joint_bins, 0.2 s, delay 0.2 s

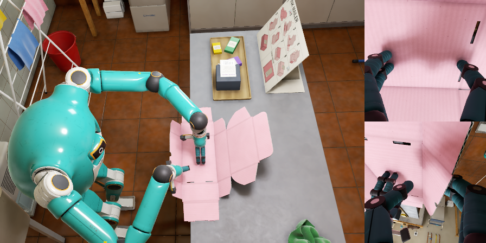R joints 67 51 -37 115 76 -80 -122, 471 -60 60, 14 48 -87, -97 -10 -21, 43, tips 0 -29 146, 12 30 147, -12 33 147. L joints 91 32 -56 73 72 -96 -33, 570 59 18, 0 -1 -100, -2 100 -1, 110, tips 0 64 146, 12 -63 146, -12 -63 146. Torso joints 424. Base. Camera 599 -673 1386, -7 54 -84, 100 2 -7

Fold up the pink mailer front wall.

140 120 125 99 134 120 119 53 128 128 128 128 127 127 128 126 127 128 128 128 128 128 128 128 223 128 128 128 128 128 128 128 128 128 128 128 128 128
